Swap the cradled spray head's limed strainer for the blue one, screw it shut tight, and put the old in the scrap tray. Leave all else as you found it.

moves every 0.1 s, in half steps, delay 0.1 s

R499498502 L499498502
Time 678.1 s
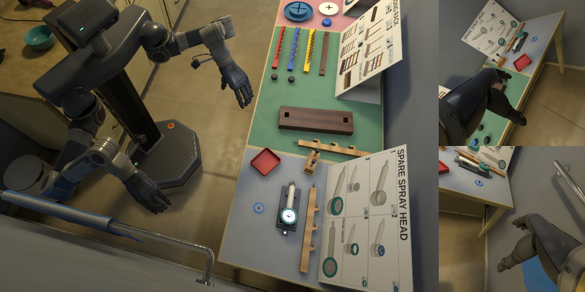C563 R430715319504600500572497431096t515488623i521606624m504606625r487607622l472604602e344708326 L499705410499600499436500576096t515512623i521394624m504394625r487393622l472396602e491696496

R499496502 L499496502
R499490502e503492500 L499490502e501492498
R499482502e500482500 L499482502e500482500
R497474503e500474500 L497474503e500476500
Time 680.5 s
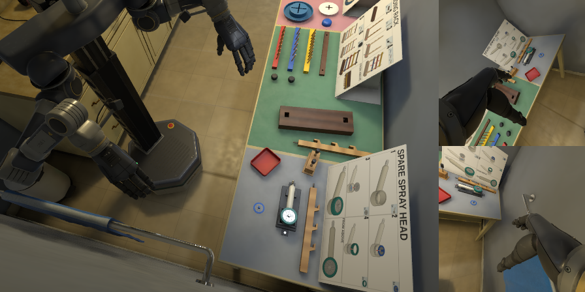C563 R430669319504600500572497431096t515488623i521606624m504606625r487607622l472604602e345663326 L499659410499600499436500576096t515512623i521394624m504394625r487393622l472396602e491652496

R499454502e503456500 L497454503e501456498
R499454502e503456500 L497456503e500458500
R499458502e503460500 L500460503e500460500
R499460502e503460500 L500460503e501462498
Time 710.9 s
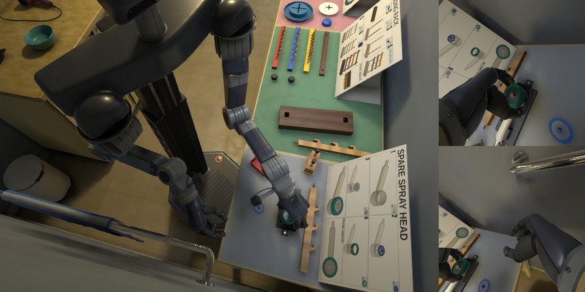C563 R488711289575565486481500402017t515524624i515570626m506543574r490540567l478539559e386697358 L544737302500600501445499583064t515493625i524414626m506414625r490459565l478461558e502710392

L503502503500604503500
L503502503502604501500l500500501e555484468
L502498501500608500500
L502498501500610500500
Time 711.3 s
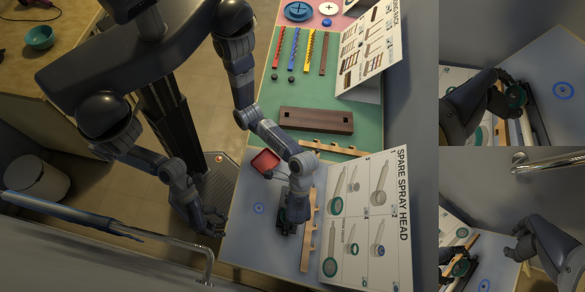C563 R488710289575565486481500402017t515524624i515570626m506543574r490540567l478539559e386697358 L544737302501600501521499598064t515493625i524414626m506414625r490459566l479461559e512709390

L500498503502610501500
L502498504502608501500
L502498501502608501500
L502498501502608501500
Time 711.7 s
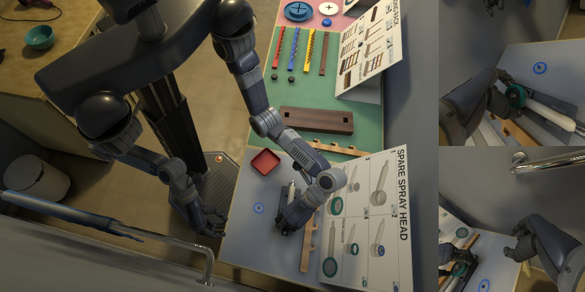C563 R488711289575565486481500402017t515524624i515570626m506543574r490540567l478539559e386697358 L544737302501600500586499550064t515493625i524414626m506414625r490459566l478461560e527700377

L500496503502608501500
L500494503502580501500
L500496503500536500500
hold
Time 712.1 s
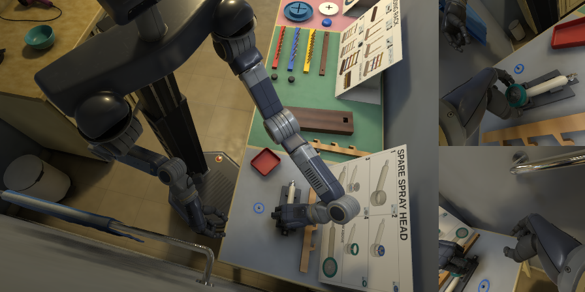C563 R488711289575565486481500402017t515524624i515570626m506543574r490540567l478539559e386697358 L544737302500600500599500486064t515493625i524414626m506414625r490459566l478461560e537683362

hold
Lm500501500
L500498503500498500500t500492500i500504500m500505500
L499498502500496500500t500490500
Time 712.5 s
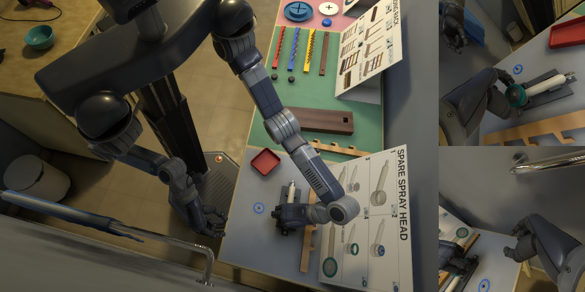C563 R488711290575565486481500402017t515524624i515570626m506543574r490540567l478539559e386697358 L544737302500600500599500486064t515493625i524414626m506414625r490459566l478461560e537683361

L499500502500494500500t500496500i500505500m500505500
Lt500502500i500505500m500505500
L500498503500496500500t501499500i500501500m500501500
L500498503500488500500t501490499i499503500m500503499r500500499l501500498
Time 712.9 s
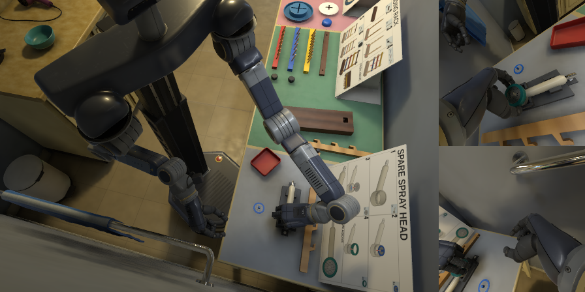C563 R488711289575565486481500402017t515524624i515570626m506543574r490540567l478539559e386697358 L544737302500600500599500488055t514489625i524418626m506419625r490459566l478461560e537683362

L499500502500450500500t502482498i499505500m500505499r500500497
L499500502500412500500t502481497i499507499m500507498l501500497
L497498503497394500500t501481497i499509499m500509498r500500497
L497498503497390500500r500500497l501500498
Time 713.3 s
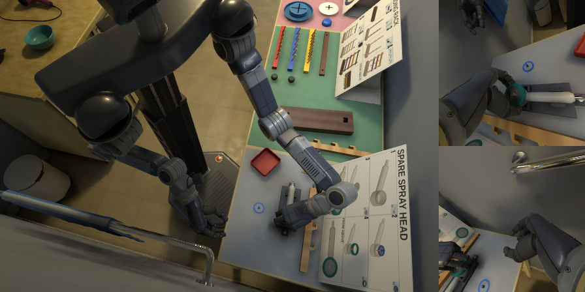C563 R488711289575565486481500402017t515524624i515570626m506543574r490540567l478539559e386697358 L544737302500600501594500534053t515486624i524419626m507419625r490460563l479461557e534692369

L497498503500390500500l500500498
L497498500500392500500r500500497l500500498
L497498500497392500500
L497498500497392500500r500499497l500499498
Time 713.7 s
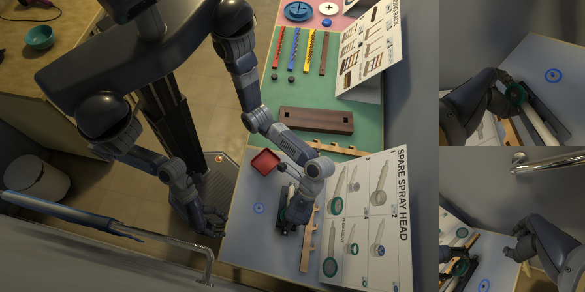C563 R488711289575565486481500402017t515524624i515570626m506543574r490540567l478539559e386697358 L544737302500600501539499592052t514486624i524419625m507419625r490460560l479461555e520705385

L497496500500392500500
L497496500498394499500e445512519
L497496497498396499500t503482498m499509499r500499498l500499498e442504498
L496498499500396500500e453498479
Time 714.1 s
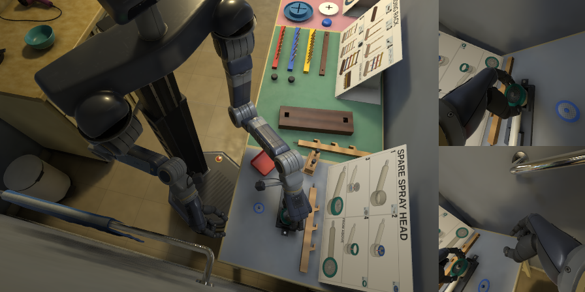C563 R488711289575565486481500402017t515524624i515570626m506543574r490540567l478539559e386697358 L544737302499600500469499595052t514486624i524419625m507419625r490459558l478460553e508710394

L497498500500394500500
L498498499501392498500
L498496499501392498500t502482497r500499499
L498496499501392498500
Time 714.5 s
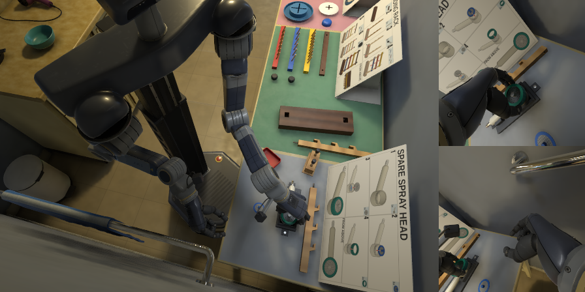C563 R488711289575565486481500402017t515524624i515570626m506543574r490540567l478539559e386697358 L544737302499600500410499544052t515486624i524419625m506420625r490458557l478459551e500709387

L498496499501390498500e479450403
L497496500501390498500
L499496502500390500500
L500496500500394500500
